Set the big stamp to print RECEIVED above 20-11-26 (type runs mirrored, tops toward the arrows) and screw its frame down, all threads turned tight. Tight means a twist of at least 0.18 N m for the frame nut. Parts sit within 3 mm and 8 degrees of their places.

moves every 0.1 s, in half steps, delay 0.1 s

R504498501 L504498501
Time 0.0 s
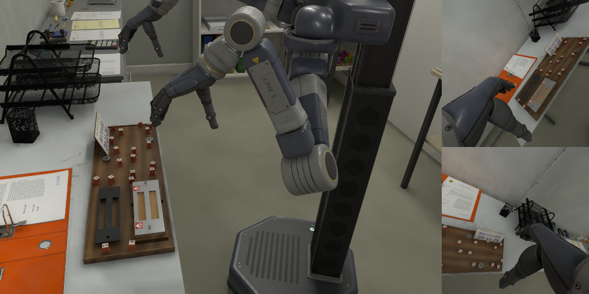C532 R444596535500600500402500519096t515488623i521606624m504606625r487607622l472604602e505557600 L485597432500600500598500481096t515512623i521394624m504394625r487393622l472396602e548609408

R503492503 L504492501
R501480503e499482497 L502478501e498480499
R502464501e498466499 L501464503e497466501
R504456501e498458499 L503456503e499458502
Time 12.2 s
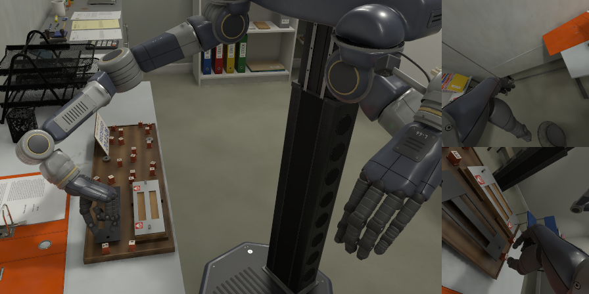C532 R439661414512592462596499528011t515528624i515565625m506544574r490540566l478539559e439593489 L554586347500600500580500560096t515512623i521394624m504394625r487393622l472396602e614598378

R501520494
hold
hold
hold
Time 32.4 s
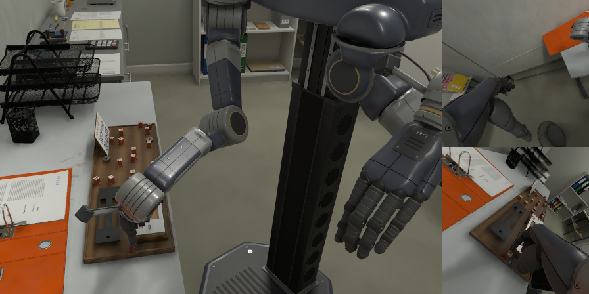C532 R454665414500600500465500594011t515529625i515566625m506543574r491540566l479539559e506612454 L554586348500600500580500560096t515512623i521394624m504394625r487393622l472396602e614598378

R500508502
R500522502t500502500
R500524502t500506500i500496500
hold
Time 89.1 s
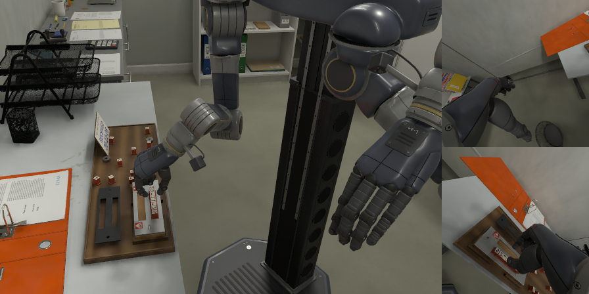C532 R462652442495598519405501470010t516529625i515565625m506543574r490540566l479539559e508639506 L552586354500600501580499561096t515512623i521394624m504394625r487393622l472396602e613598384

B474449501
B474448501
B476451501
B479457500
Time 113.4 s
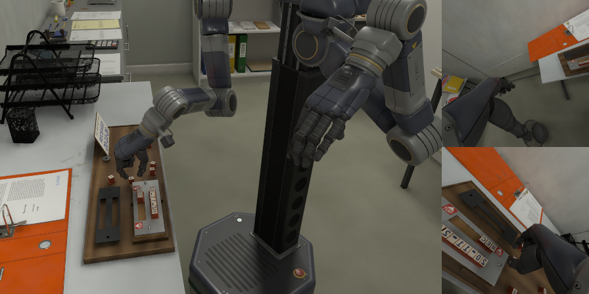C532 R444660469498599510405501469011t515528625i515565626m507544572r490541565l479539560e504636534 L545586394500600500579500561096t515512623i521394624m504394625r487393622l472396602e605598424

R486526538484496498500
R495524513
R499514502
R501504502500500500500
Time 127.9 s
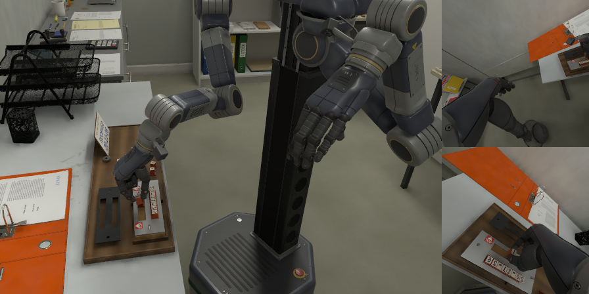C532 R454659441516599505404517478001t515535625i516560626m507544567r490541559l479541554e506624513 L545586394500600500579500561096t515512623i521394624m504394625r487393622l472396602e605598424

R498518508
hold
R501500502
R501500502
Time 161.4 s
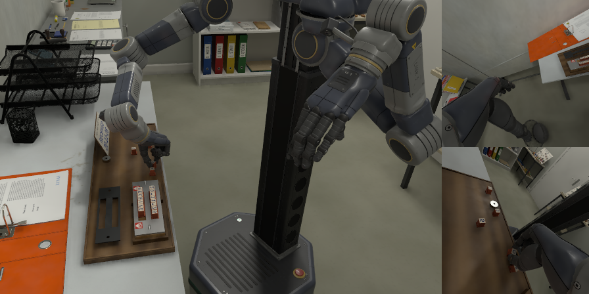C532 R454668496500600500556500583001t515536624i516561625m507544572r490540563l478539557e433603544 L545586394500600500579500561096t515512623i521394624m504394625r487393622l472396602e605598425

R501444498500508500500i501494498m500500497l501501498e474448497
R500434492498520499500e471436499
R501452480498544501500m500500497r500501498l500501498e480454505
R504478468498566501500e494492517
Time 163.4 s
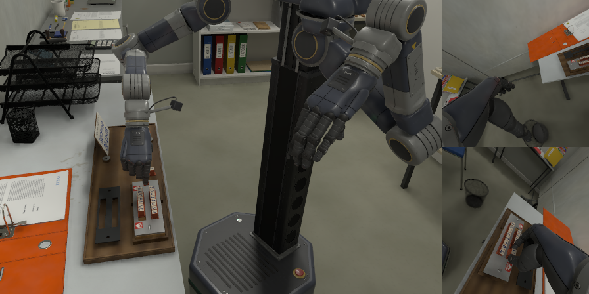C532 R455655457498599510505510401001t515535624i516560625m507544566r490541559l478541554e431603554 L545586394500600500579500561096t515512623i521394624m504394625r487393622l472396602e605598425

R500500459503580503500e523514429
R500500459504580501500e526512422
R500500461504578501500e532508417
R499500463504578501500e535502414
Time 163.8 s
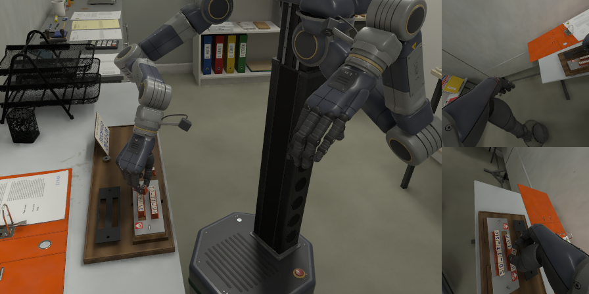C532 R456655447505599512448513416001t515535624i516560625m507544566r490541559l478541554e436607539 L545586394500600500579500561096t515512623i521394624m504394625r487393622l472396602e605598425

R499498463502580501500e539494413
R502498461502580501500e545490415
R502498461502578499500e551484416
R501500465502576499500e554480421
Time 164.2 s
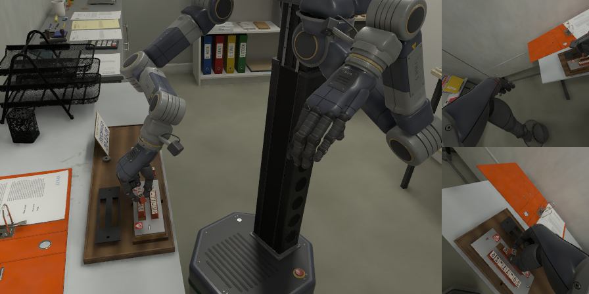C532 R456655438512599509409515460001t515535624i516560625m507544566r490541559l478541554e445606521 L545586394500600500579500561096t515512623i521394624m504394625r487393622l472396602e605598425

R499508471501566498500e550482435
R501520480501550498500e543488453
R500528494500528500500e526498478
R498530506
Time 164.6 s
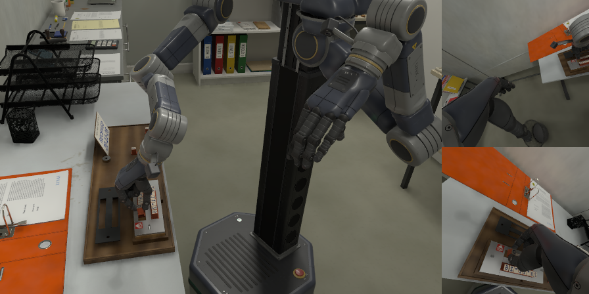C532 R456658432517598504401517503001t515535624i516560625m507544566r490541559l478541553e456603507 L545586394500600500579500561096t515512623i521394624m504394625r487393622l472396602e605598425

R498520508
hold
hold
R501498502t501506499r500501499
hold
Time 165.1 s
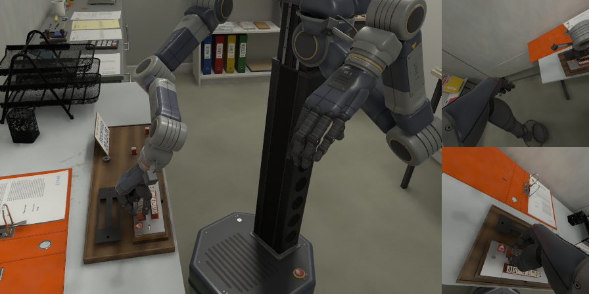C532 R456662433517599504401517505001t515535624i516560625m507544566r490541559l478541553e457604507 L545586394500600500579500561096t515512623i521394624m504394625r487393622l472396602e605598425

hold
R503500505499488504500
R504500507498476506500
R502502507499482504500
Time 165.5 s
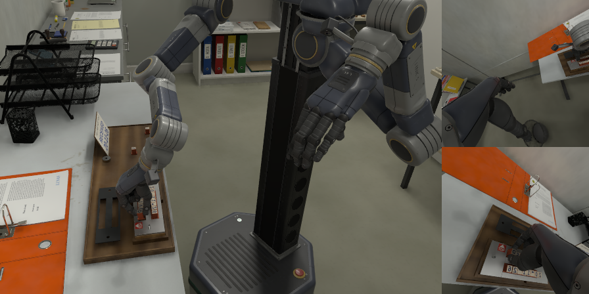C532 R456662433515599504401515501001t516535625i516560625m507544566r490542559l478541553e457604507 L545586394500600500579500561096t515512623i521394624m504394625r487393622l472396602e605598425

hold
R498502501
R496502501
R498502501499500502500
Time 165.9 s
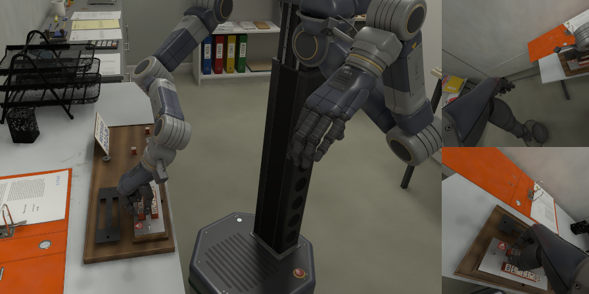C532 R456663433513599505401514493001t516535625i516560625m507544566r490542559l478541553e455605509 L545586394500600500579500561096t515512623i521394624m504394625r487393622l472396602e605598425

R501502502498500506500
R505504503496500514500
R507504504495500517500
R505502503497500512500
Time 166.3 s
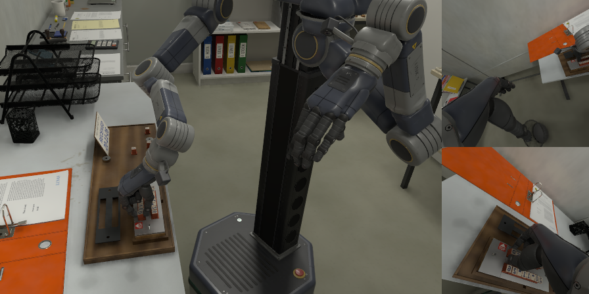C532 R456664433508600504401509493002t515535625i516560625m507544566r490542559l478541553e456606509 L545586394500600500579500561096t515512623i521394624m504394625r487393622l472396602e605598425

hold
hold
Rt500503499i500497499
Rt500501500i500499500
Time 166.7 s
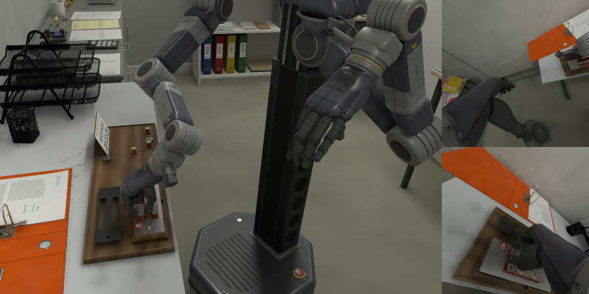C532 R456664433503600503400503493002t516535625i516560625m507544566r490542559l478541553e457606509 L545586394500600500579500561096t515512623i521394624m504394625r487393622l472396602e605598425

Rt500498500i500502500
Rt500497500i500503500
hold
Rt500497500
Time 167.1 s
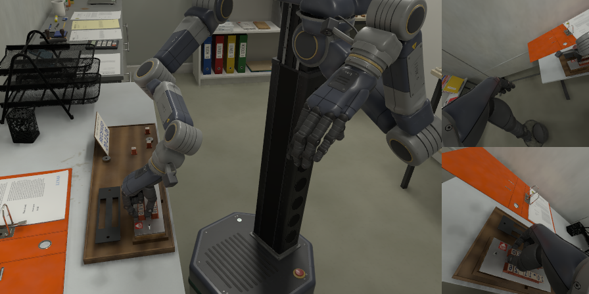C532 R456664433503600503400503493004t515533625i516562625m507544566r490542559l478541553e457606509 L545586394500600500579500561096t515512623i521394624m504394625r487393622l472396602e605598425

Ri500499500m500499503r500500502l500499502
Ri500499500m500498504r500500504l500499504
R499490502
R499474504m500500502r500500502l501499502
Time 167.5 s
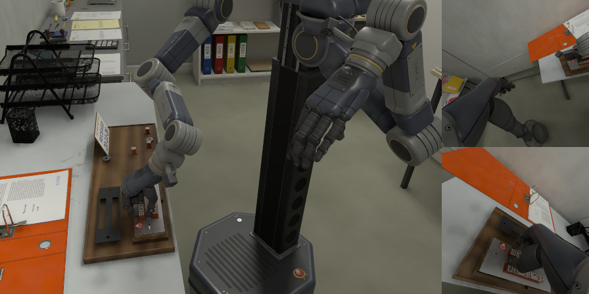C532 R456664433503600503400503493007t515531625i516563625m507543569r490541561l478540555e457606509 L545586394500600500579500561096t515512623i521394624m504394625r487393622l472396602e605598425

R479468509499498502500m500500502r500500502l500500502
R445476521497490503500e459494531
R420486529497486503500t500498499i499503500m499500502r500500502l500500502e448498550
R411492533497484503500e449502561
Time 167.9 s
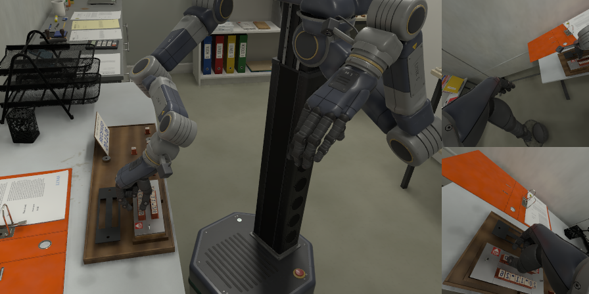C532 R451659435502600502401502489006t515531625i516562625m507542571r490541564l478540558e452605512 L545586394500600500579500561096t515512623i521394624m504394625r487393622l472396602e605598425

R422500529498484501500t500498500m500501501r500499501e461504556
R449504522498490501500m500501501r500499501e475504539
R474504512498496501500m500501501
Rm500501501
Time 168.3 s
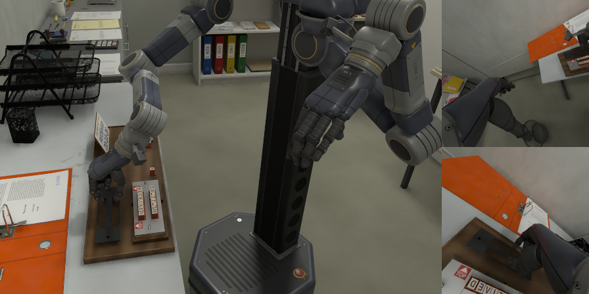C532 R434659441500600500402500479010t515528624i515565625m507543573r490541565l478539559e443606523 L545586394500600500579500561096t515512623i521394624m504394625r487393622l472396602e605598425

R499500502
hold
hold
Rt500499500i500502500m500500501
Rt500491501i500512502m499501511
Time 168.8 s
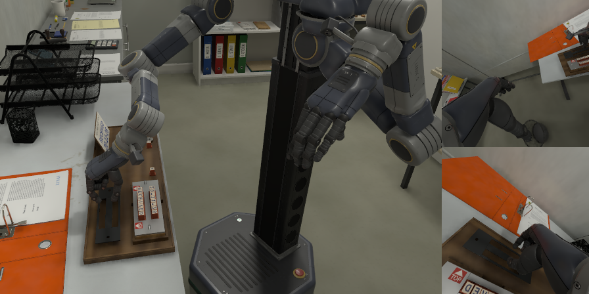C532 R433659441500600500402500479011t515528625i515566625m507543574r490540566l478539559e443606524 L545586394500600500579500561096t515512623i521394624m504394625r487393622l472396602e605598425

Rt500476502i504526502m498512533
Rt500466499i507534499m497537547
Rt500468497i505526498m500554539
Ri506516497
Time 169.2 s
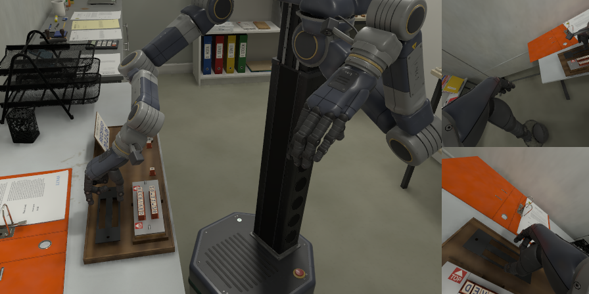C532 R433659441500600500402500479049t515508627i518590628m505554607r490540566l478539559e443606524 L545586394500600500579500561096t515512623i521394624m504394625r487393622l472396602e605598425

Rm502528503
Rm501515499
hold
R501500502t500508501i500489501m501489500
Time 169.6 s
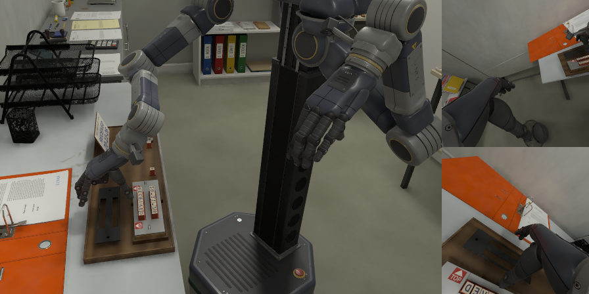C532 R433659441500600500402500479096t515488623i524606624m506602625r490540566l478539559e443606524 L545586394500600500579500561096t515512623i521394624m504394625r487393622l472396602e605598425

R501504502t500516501i500485501m500487500
R501508502500498500500t500515501i500486500m500488500
R499508502t500503501i500501500m500499500
R499506504t500507500i500497500m500495500r500500499l501500499
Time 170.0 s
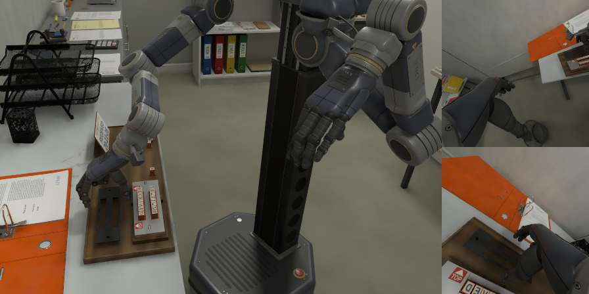C532 R433660441500600500402500478076t515501624i524591625m506593625r490540566l478539559e443607524 L545586394500600500579500561096t515512623i521394624m504394625r487393622l472396602e605598425

R501506504t500503500i500498500m500499500r500500501l501500500
R501506502t500509500i500493500m500497500r500500499l500500499
R501506502t500509500i499494500m500497500r500500497l500500497
R501506502t500501500i500499500m500498500r500500501l500500501
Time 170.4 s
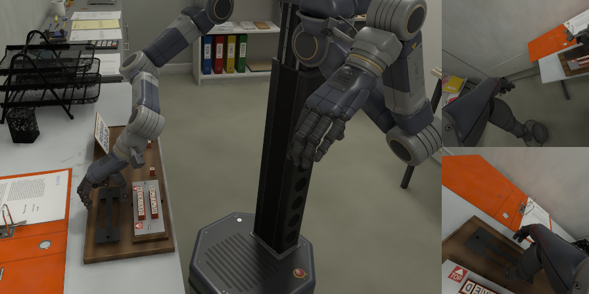C532 R433662441500600500402500478068t515506625i524589625m506590625r490540566l479539559e443607525 L545586394500600500579500561096t515512623i521394624m504394625r487393622l472396602e605598425

R501506504t500496499r500500502
R501512504r500500502l500500502
R499520502
R499526502t500499500
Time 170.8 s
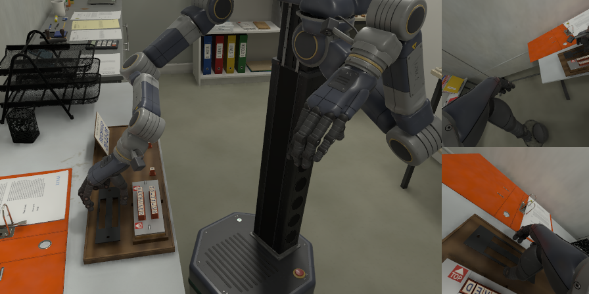C532 R433664441500600500402500478066t515507624i524588625m506588625r490540566l479539560e444608525 L545586394500600500579500561096t515512623i521394624m504394625r487393622l472396602e605598425

R501528502
R501522502t500507500i500495500m500495500
Rt500506500
Rt500506500i500495500m500495500
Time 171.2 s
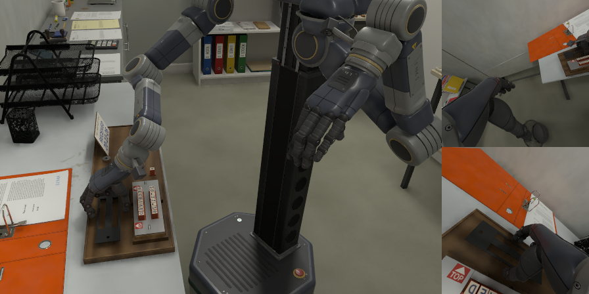C532 R433670441500600500402500478066t515506624i524587625m506587625r490540566l478539559e446610525 L545586394500600500579500561096t515512623i521394624m504394625r487393622l472396602e605598425

Rt500505500i500495500m500495500
Ri500495500m500495500
Rt500500501i500499500m501500500
Rt500505500i500499500m500499500
Rt501510499i499497499m500497499r500500497l501500497
R501490502t501512499i499496500m500495499
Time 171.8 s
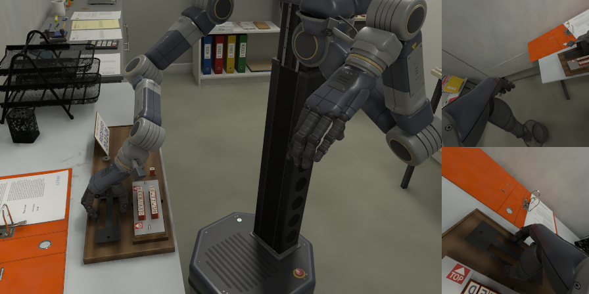C532 R433670441500600500402500478056t515511625i524582625m507582625r490540566l478539559e446610525 L545586394500600500579500561096t515512623i521394624m504394625r487393622l472396602e605598425

R499474502i499494500m500494499r500500497
R503458503r500500497l501500498e488484497
R513448505t500510499l501500498e486482496
R535456509r500500497l500500498e495492497
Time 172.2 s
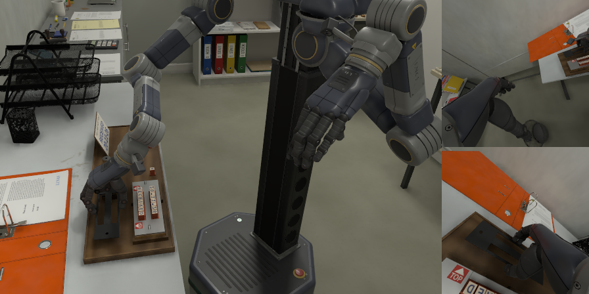C532 R434665441500600500402500478054t515513624i523582626m506582625r490540562l479539556e444608525 L545586394500600500579500561096t515512623i521394624m504394625r487393622l472396602e605598425

R562478516r500500497l500500498e508506494
R582494519e519514492
R588500521r500501497l500501498e521516489
R574506517e521514489
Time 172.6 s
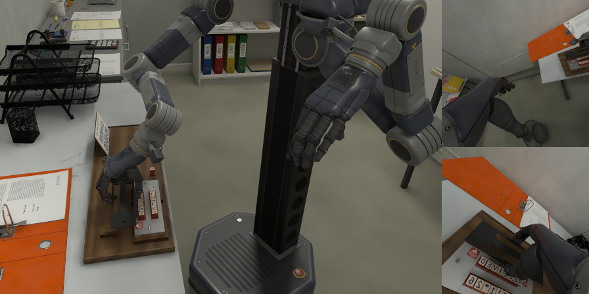C532 R446659444500600500402500478054t515513624i523581626m506581625r491540559l479539554e445609524 L545586394500600500579500561096t515512623i521394624m504394625r487393622l472396602e605598425

R548512513e517512492
R525512508r499501499l500501499
hold
hold
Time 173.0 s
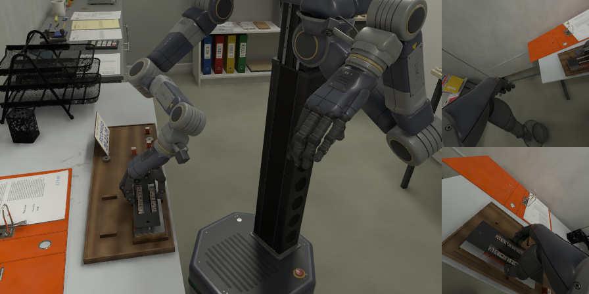C532 R457661446500600500402500478054t515513624i523581626m506581625r490541557l479541552e449612523 L545586394500600500579500561096t515512623i521394624m504394625r487393622l472396602e605598425

Rr500501499l500501499
hold
R501498502498500499500
R501498502496500499500
R499500504496500499500
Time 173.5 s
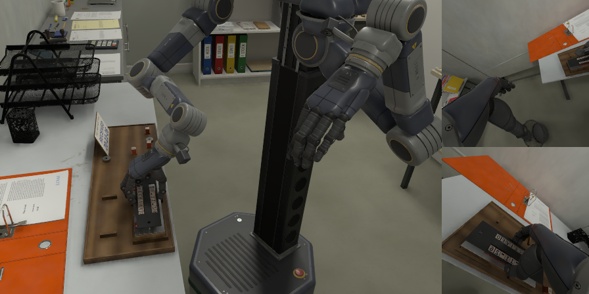C532 R458662446500600499402500478054t515513624i523581626m506581625r490542556l478542551e449612523 L545586394500600500579500561096t515512623i521394624m504394625r487393622l472396602e605598425

R499502504
R501502502
R501502502
R499502502
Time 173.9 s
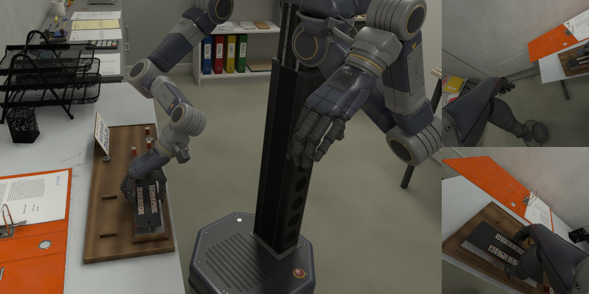C532 R458662446501600498402500478054t515513624i523581626m506581625r490542556l478542551e449613524 L545586394500600500579500561096t515512623i521394624m504394625r487393622l472396602e605598425

hold
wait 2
R501500502
R501504502
R501504502
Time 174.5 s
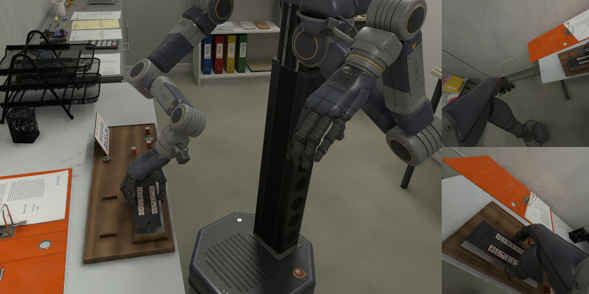C532 R457663446501600498402500478054t515513624i523581626m506581625r490542556l478542551e449613524 L545586394500600500579500561096t515512623i521394624m504394625r487393622l472396602e605598425

R501504502
R499502502498500499500
hold
hold
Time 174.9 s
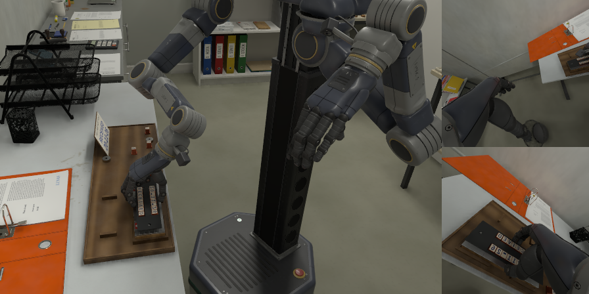C532 R458664446501600497402500478054t515513624i523581626m506581625r490542556l478542551e449613525 L545586394500600500579500561096t515512623i521394624m504394625r487393622l472396602e605598425

hold
R501502502
R501506502501500502500
R501506502
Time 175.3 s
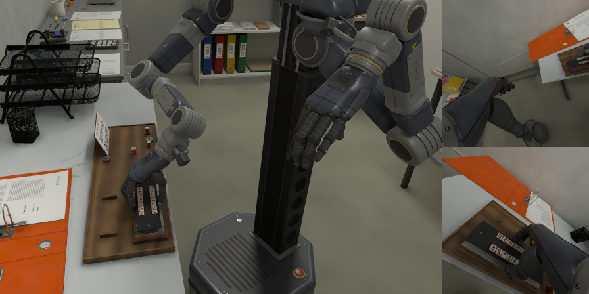C532 R458664446501600497402500478054t515513624i523581626m506581625r490542556l478542551e449614525 L545586394500600500579500561096t515512623i521394624m504394625r487393622l472396602e605598425

R501504502
hold
hold
R499502502t500505500i500497500m500497500
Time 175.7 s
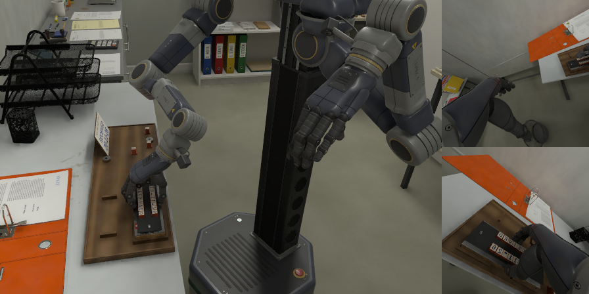C532 R458665446500600498402499478054t515513624i523581626m506581625r490542556l478542551e450614524 L545586394500600500579500561096t515512623i521394624m504394625r487393622l472396602e605598425

Rt500499500i500499500m500499500
Rt500499500i500502500m500502500
Rt500498500i500503500m500504500
Rt500497500i500505500m500505500
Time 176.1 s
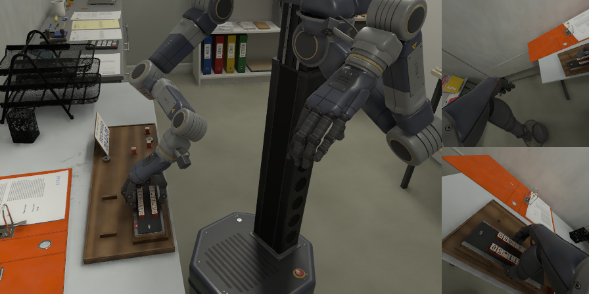C532 R458665446499600498402499478056t515510625i523582626m506581625r490542556l478542551e450614524 L545586394500600500579500561096t515512623i521394624m504394625r487393622l472396602e605598425

Rt500494500i500505500m500507501r500499502l500499501
Rt500495500i500504500m500508501r500498506l500500503
Rt500497500m500508501r500499505l500499504
Rm500503500r500499503l501498506
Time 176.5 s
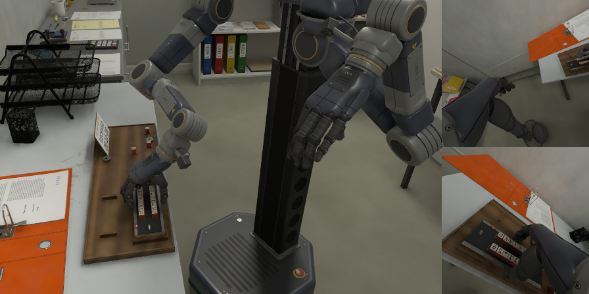C532 R458666446500600498402499478068t515505625i524588626m506589625r490541559l478542553e450614524 L545586394500600500579500561096t515512623i521394624m504394625r487393622l472396602e605598425

Rm500499500r500500502
R501488502r500500502l500499502
R501472502m500498500r500500502l500500502
R496462509500488500500r500500502
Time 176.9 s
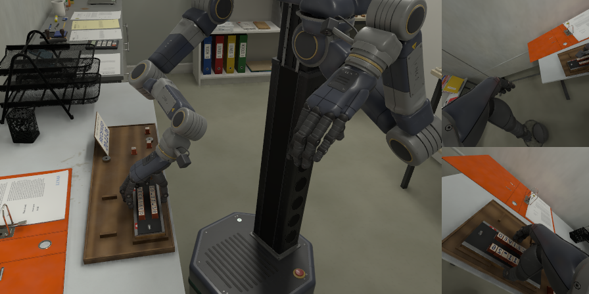C532 R458664446500600498402499478069t515505625i524588626m506589626r490540562l478539557e450614524 L545586394500600500579500561096t515512623i521394624m504394625r487393622l472396602e605598425

R486462521500468500500r500500502e463486540
R477472533500450500500t500508500i500493500m500492500r500500503e448486571
R470486542500432500500t500511500i500489500m500488500e445486599
R467496547500422500500t500511500m500488500e449480617
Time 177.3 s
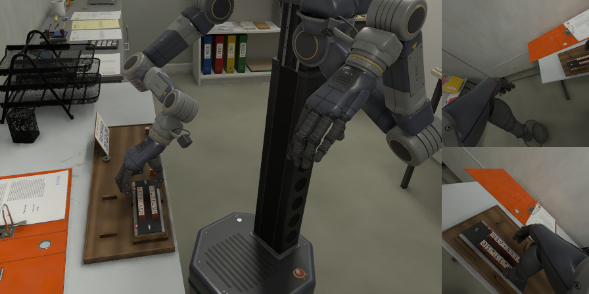C532 R454657451500600498413499451061t515508625i524585626m506585626r490540565l478540559e442611533 L545586394500600500579500561096t515512623i521394624m504394625r487393622l472396602e605598425

R467498549500420500500t500510500i500489500m500489500e453466618
R469500548500420500500t500508500i500494500m500495500e457450609
R469500548500420500500t500503500i500495500m500496500e459432593
R470498544501426498500t500503500
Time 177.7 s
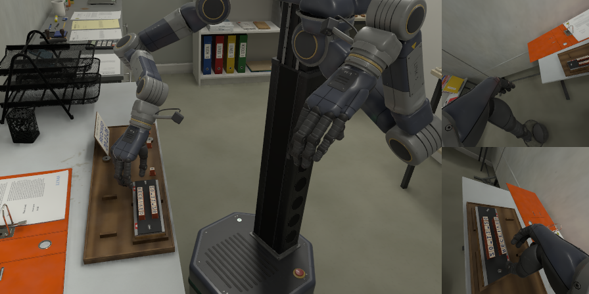C532 R447657461501600499457499410037t515520625i524573626m506573626r490540566l478540559e432604558 L545586394500600500579500561096t515512623i521394624m504394625r487393622l472396602e605598425

R471498538501436498500t500502499i500497499m500497499r500500499
R475498533500442500500t500502500i500499500m500499500r499500500
R475498531500446500500r499500500
R474498528500450500500i500501500m500501500r500500501
